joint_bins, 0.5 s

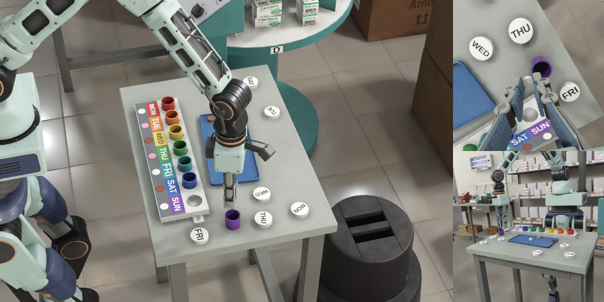R joints 11 43 -20 99 19 42 -20, 486 -224 68, -2 0 -100, -35 -94 1, 16. Torso joints 421. Camera 226 -1313 1329, 16 69 -71, 97 -24 -1

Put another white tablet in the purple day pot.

138 135 129 121 129 128 120 27 128
